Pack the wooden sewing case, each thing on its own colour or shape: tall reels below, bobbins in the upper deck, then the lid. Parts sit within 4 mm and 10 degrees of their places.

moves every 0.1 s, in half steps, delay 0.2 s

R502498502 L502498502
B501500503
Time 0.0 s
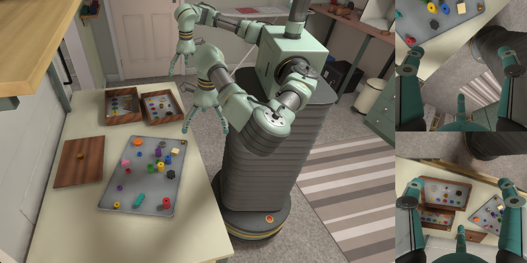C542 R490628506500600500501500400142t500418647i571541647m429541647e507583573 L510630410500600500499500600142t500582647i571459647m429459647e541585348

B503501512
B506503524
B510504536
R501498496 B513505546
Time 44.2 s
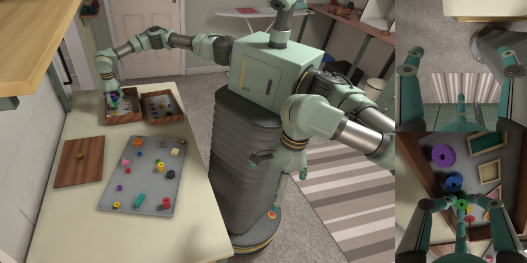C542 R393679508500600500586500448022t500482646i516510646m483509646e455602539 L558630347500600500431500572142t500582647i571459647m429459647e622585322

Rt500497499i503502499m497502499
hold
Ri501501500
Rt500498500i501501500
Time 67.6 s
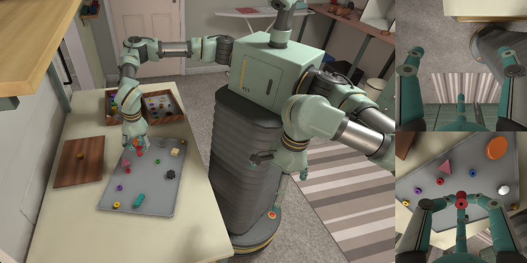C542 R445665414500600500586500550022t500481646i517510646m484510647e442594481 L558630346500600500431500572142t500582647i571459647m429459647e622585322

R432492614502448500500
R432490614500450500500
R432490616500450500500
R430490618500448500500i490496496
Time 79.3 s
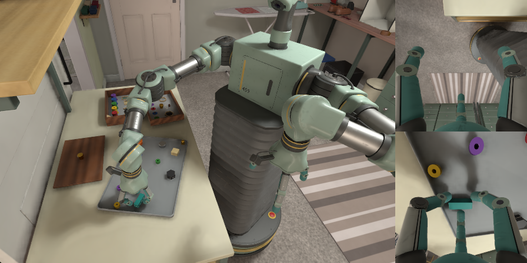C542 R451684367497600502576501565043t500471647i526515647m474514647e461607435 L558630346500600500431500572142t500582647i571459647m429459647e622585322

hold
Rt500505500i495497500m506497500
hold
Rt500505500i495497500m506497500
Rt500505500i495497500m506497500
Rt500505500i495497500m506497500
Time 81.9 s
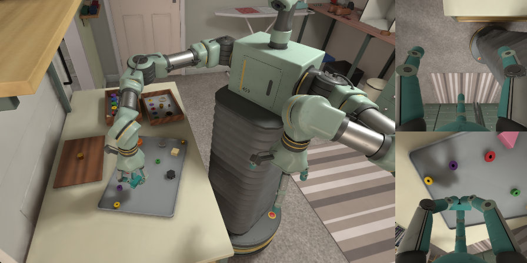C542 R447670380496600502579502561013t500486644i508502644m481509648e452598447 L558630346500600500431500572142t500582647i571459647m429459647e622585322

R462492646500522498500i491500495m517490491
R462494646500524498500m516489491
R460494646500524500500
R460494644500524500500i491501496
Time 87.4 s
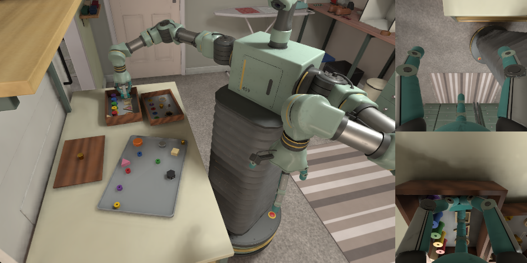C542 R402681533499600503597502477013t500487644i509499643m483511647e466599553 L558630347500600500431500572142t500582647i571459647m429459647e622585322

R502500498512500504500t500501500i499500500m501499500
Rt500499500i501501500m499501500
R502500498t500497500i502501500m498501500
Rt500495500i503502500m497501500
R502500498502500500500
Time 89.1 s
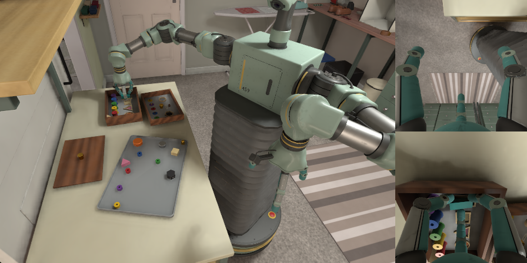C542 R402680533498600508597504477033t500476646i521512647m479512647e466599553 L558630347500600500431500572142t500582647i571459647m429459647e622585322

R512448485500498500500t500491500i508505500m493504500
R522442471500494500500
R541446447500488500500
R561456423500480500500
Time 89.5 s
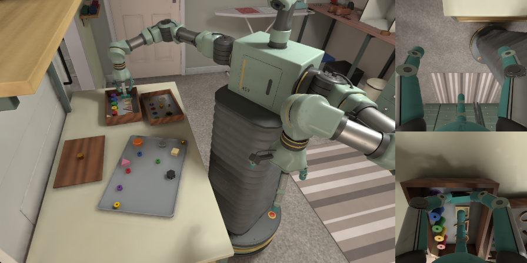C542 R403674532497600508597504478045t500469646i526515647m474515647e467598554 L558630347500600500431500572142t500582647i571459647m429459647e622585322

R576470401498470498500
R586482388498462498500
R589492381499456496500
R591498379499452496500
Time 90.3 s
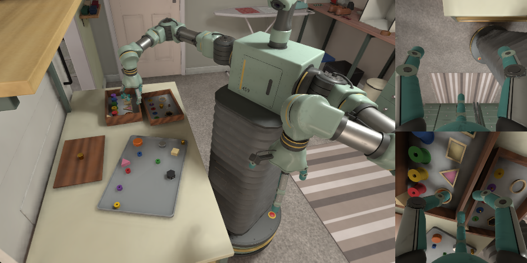C542 R426668501497600507599502516051t500467646i529517647m472516647e468597555 L558630347500600500431500572142t500582647i571459647m429459647e622585322

R583500392497448496500
R581500394499448496500e449502433 Le500500500
R581502394498448498500e446502424
R581500394498446498500e443500414
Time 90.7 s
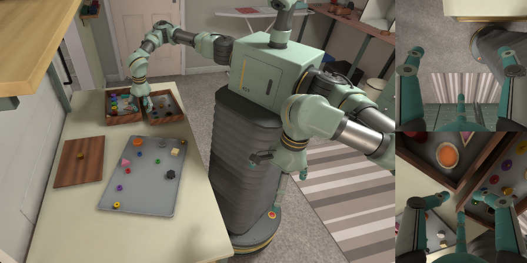C542 R439669483497600504590501543051t500467646i529517647m472516647e462598548 L558630347500600500431500572142t500582647i571459647m429459647e622585322

R581500394499448496500e443502401
R583500392499448496500e444506394
R586502388497448496500e446504378
R590502383496448497500e450510362
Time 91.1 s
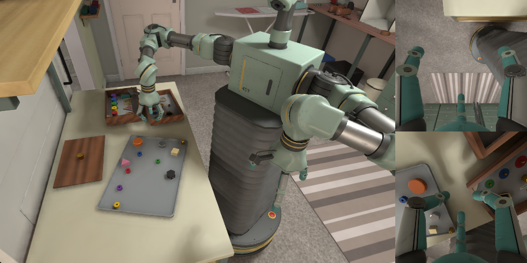C542 R451669465497600503574500567051t500467646i529517647m472516647e453599535 L558630347500600500431500572142t500582647i571459647m429459647e622585322

R591502381496450497500e455510351
R591504379498454498500
R590510383499458496500
R586516388498464498500
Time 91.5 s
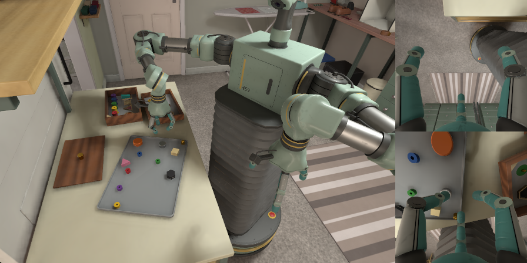C542 R465670447498600501552500585051t500467646i529517647m472516647e445600515 L558630346500600500431500572142t500582647i571459647m429459647e622584322

R571524411498474498500
R553532434498482498500
R531532462
R515526482
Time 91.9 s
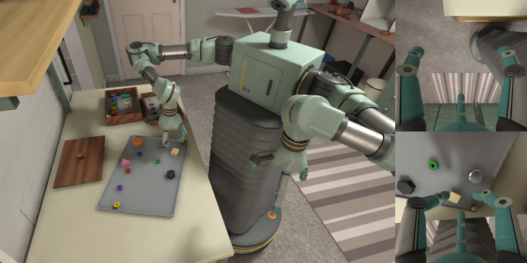C542 R477673429499600501535500594051t500467646i529517647m472516647e441603490 L558630346500600500431500572142t500582647i571459647m429459647e622585322

R505516495
hold
hold
hold
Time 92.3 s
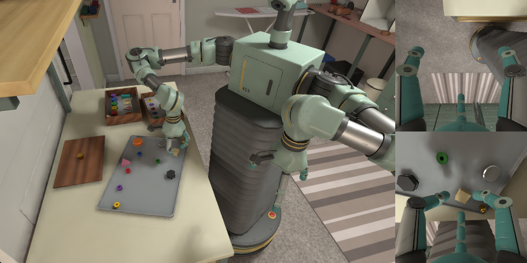C542 R480677426500600500533500595051t500467646i529517647m472516647e442606483 L558630346500600500431500572142t500582647i571459647m429459647e622585322

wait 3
R499498504
R499500506
hold
hold
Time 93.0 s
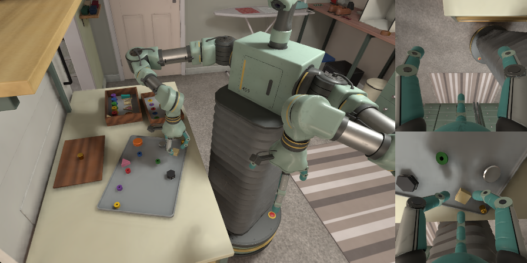C542 R480678426500600500533500595051t500467646i529517647m472516647e442607484 L558630346500600500431500572142t500582647i571459647m429459647e622585322

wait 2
R502500502
R502504502
R502508502
R502510502
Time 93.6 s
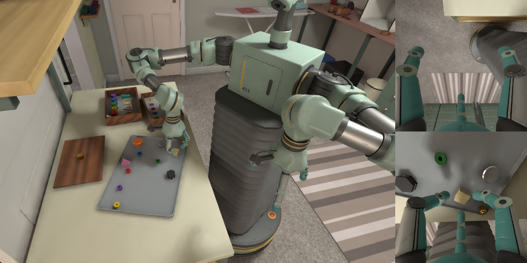C542 R480678426500600500533500595051t500467646i529517647m472516647e442607484 L558630346500600500431500572142t500582647i571459647m429459647e622585322

R500512502
R500512502
R502514502
R502514502
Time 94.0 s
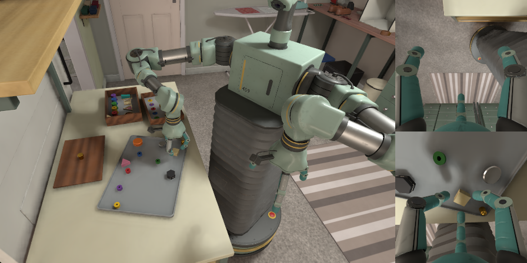C542 R480680426500600500533500595051t500467646i529517647m472516647e442608484 L558630346500600500431500572142t500582647i571459647m429459647e622585322

R502514502
R502512502
R502508502
hold
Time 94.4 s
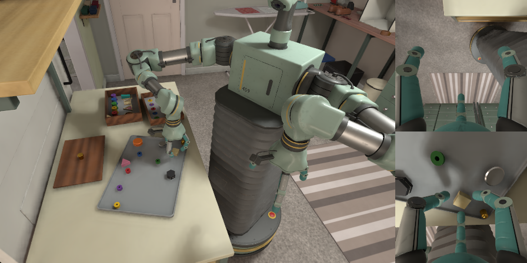C542 R480682426500600500533500595051t500467646i529517647m472516647e442610484 L558630346500600500431500572142t500582647i571459647m429459647e622585322

hold
hold
Rt500503500i496498500m504498500
Rt500504500
Rt500504500i495497500m504498500
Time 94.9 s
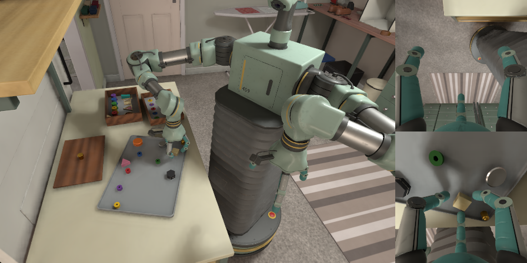C542 R480684426500600500533500595051t500467646i529517647m472516647e442610484 L558630346500600500431500572142t500582647i571459647m429459647e622585322

Rt500504500i495497500m504498500
Rt500504500i495497500m504498500
Rt500504500i495497500m504497500
Rt500504500i495497500m504497500
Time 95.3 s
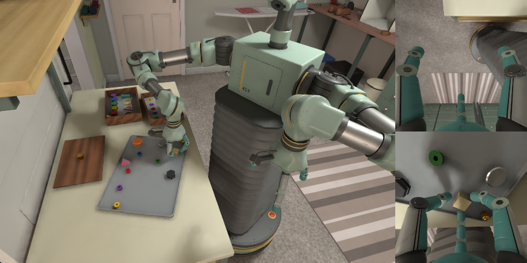C542 R480684426500600500533500595040t500472646i524514647m476514647e442610484 L558630346500600500431500572142t500582647i571459647m429459647e622585322

Rt500504501i499500500m501500500
Rt500504500m500501499
Rt500505500
Rt500505500
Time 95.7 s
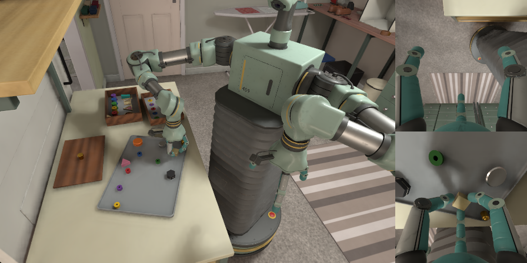C542 R480684426500600500533500595032t500477647i521511647m478512647e442610484 L558630346500600500431500572142t500582647i571459647m429459647e622585322

Rt500505500
Rt500501499i496498498m502499499
Rt500504497i490494496m508495497
Rt500508495i486491493m513492494
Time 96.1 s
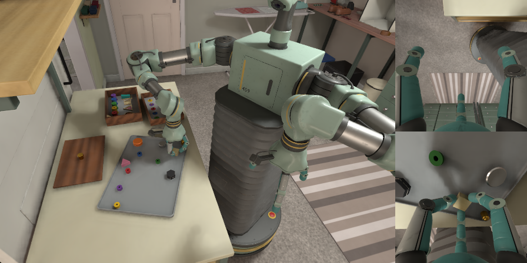C542 R480684426500600500533500595030t500482647i521513647m478513646e442610484 L558630346500600500431500572142t500582647i571459647m429459647e622585322

Rt500510495i486492493m514493494
R500496502t500509496
R500484502i487493494
R500468502
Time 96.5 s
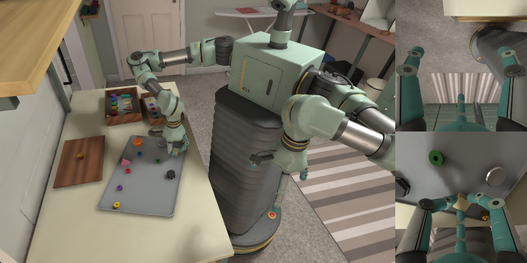C542 R480684426500600500533500595026t500483645i519511646m479511645e442610484 L558630346500600500431500572142t500582647i571459647m429459647e622585322

R495446509
R485430520500498502500
R470428540500496500500
R456434561500492500500
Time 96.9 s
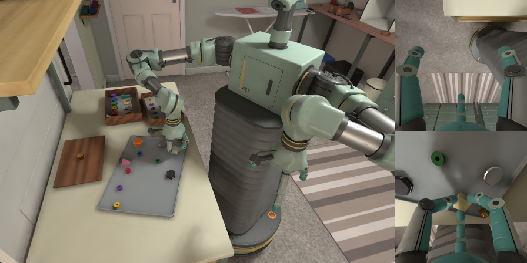C542 R480680427500600500533500595026t500483645i519511646m479511645e442608485 L558630346500600500431500572142t500582647i571459647m429459647e622585322

R438450585500488500500
R424464603500484500500
R414480616500480500500
R409488621500478500500
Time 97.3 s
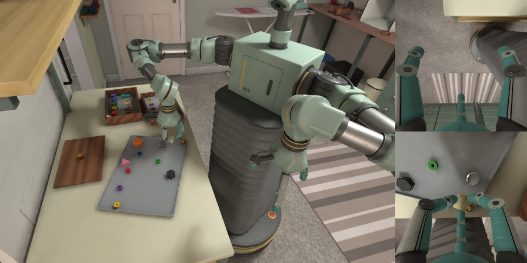C542 R473670434500600500529500596026t500483645i519511646m479511645e441600496 L558630346500600500431500572142t500582647i571459647m429459647e622585322

R409492623500476500500
R409494623500474500500
R409496623500472500500
R409496623500472502500i486494494m514494494
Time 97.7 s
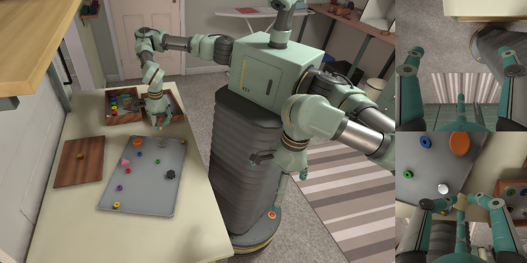C542 R459667453500600500518500598026t500483645i519511646m479511645e447597521 L558630347500600500431500572142t500582647i571459647m429459647e622585322

R409496623502472502500
R409494623502470502500
R409494623502470500500
R409494623500472500500
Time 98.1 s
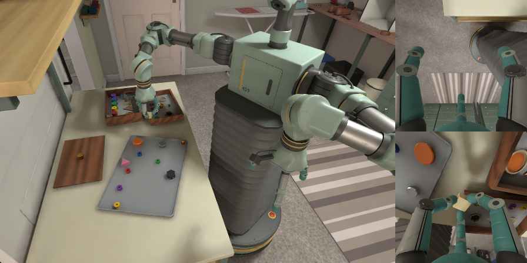C542 R444667472500600499504501600026t500483645i519511646m479511645e457597541 L558630347500600500431500572142t500582647i571459647m429459647e622585322

R409496623500474500500
R409496623500474502500
R409500621502476502500
R411504619502478502500
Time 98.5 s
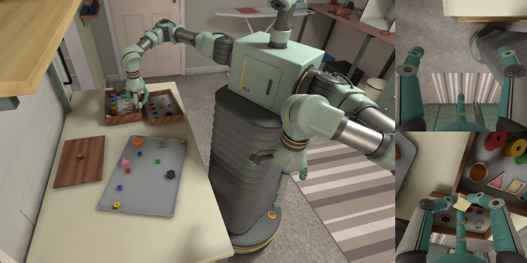C542 R429666492501600499488501599026t500483645i519511646m479511645e465598552 L558630347500600500431500572142t500582647i571459647m429459647e622585322

R421516608502482502500
R433530592502486502500
R451544566500490502500
R468552544
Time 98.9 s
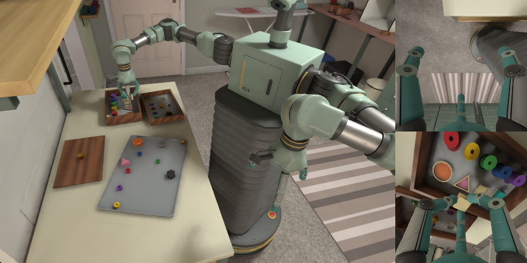C542 R415668511500600500476500597026t500483645i519511646m479511645e468598555 L558630347500600500431500572142t500582647i571459647m429459647e622585322

R483546524
R494534511
hold
R504506501
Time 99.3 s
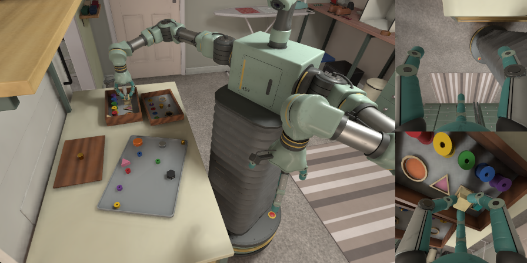C542 R408675519500600499472501596026t500483645i519511646m479511645e467598554 L558630347500600500431500572142t500582647i571459647m429459647e622585322

hold
hold
Rt500508497i486494494m515495494
hold
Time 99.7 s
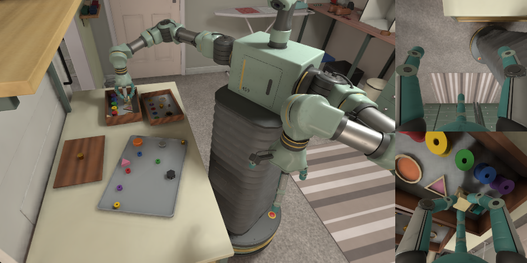C542 R407678520500600499472500596026t500483645i519511646m479511645e467598554 L558630347500600500431500572142t500582647i571459647m429459647e622585322

hold
hold
R504496499
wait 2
R504496499
hold
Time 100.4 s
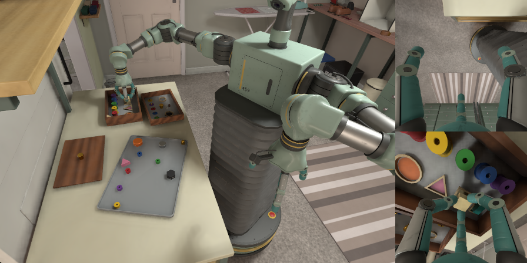C542 R408678520500600500472500596026t500484646i519511646m480512645e467598554 L558630347500600500431500572142t500582647i571459647m429459647e622585322

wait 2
R502498500
R500500498t500507497i485495494
R500504498
R500506498
R502508500
R502508500
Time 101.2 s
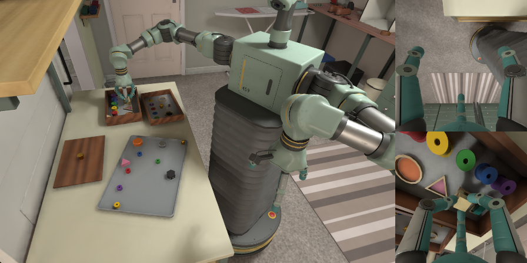C542 R408679520500600499472500596026t500484646i519511646m480512646e466598553 L558630347500600500431500572142t500582647i571459647m429459647e622585322

R502508500
R502508500
R504506501
hold
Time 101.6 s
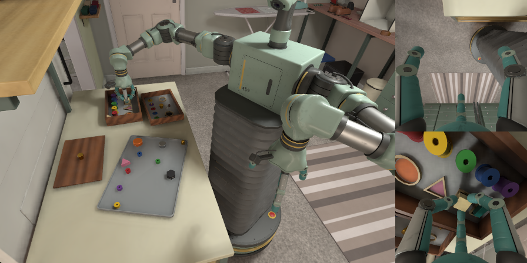C542 R407680519500600500472500596026t500484646i519511646m480512646e466599553 L558630347500600500431500572142t500582647i571459647m429459647e622585322

hold
hold
hold
Rt500503498i492497497m508497497
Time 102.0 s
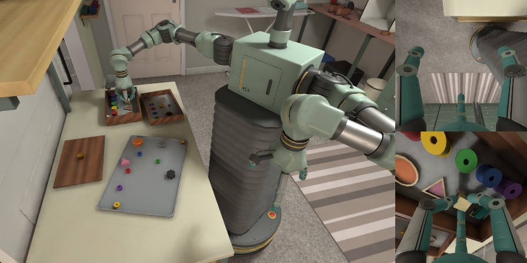C542 R408682519500600500472500596026t500484645i519512646m479512646e466599553 L558630347500600500431500572142t500582647i571459647m429459647e622585322

Rt500501500i499500500m501500500
Rt500499500i501501500m499501500
Rt500497500i502501500m498501500
Rt500496500i503502500m497502500
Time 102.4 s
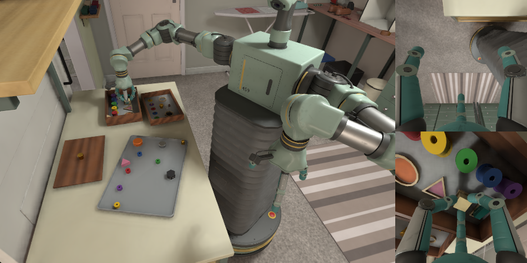C542 R408682520500600500472500596027t500483646i520512647m479513646e466599553 L558630347500600500431500572142t500582647i571459647m429459647e622585322

Rt500491500i505503499m495503500
Rt500492501i503502500
Rt500494501m499500501
Rm502499500
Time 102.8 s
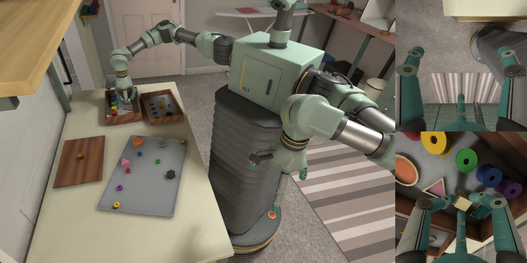C542 R408682520500600500472500596036t500478646i523514647m475515646e466599553 L558630347500600500431500572142t500582647i571459647m429459647e622585322

Rt500498500i500499500
Rt500495500i503501500m498501500
R502492498
R502488498
R502482500
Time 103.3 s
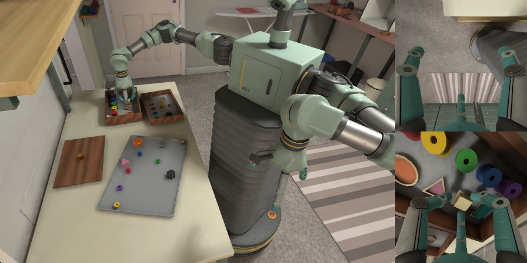C542 R408682520500600499472500596043t500471647i526515647m475515646e466599553 L558630347500600500431500572142t500582647i571459647m429459647e622585322

R502474500
R502464498
R506456489t500509500i495497500m507496500
R508450473t500510500m509495500
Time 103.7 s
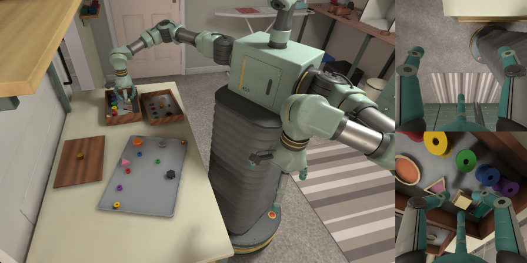C542 R407680519499600499472500596049t500468647i528516647m472516646e466599553 L558630347500600500431500572142t500582647i571459647m429459647e622585322

R513450445500498500500t500505500i495497500m504497500
R520456414502496500500t500503500i495497500m504498500
R526466384502494500500t500502499i498499499m502499499
R528476365500490500500t500506498i494496497m507496497
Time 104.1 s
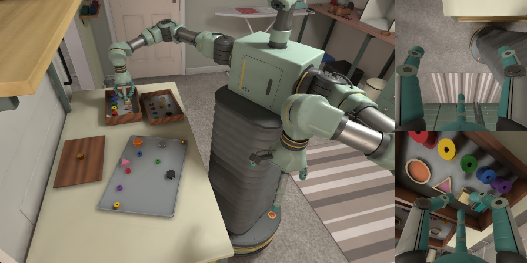C542 R408673516499600499472500596035t500476647i523513647m479512647e467598554 L558630347500600500431500572142t500582647i571459647m429459647e622585322

R531486357500488500500t500502499i497498499m502499499
R532492355500488500500t500504499i493496498m506497498
R534494353500488500500t500507497i490495496m509495496
R534494353500486500500t500499501i501501501m499500501e442500407
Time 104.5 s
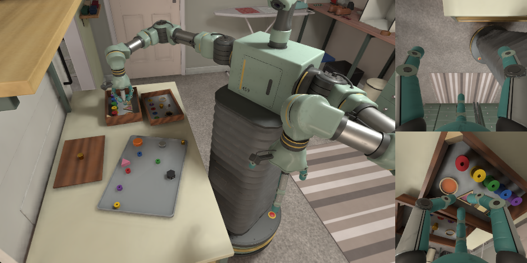C542 R412669496499600500468500595025t500480645i518510645m483510645e461598547 L558630347500600500431500572142t500582647i571459647m429459647e622585322

R534494351500486500500t500495502i505503503m494503503e443496398
R532494351500484500500
R532494351500484500500
R532494353498484500500
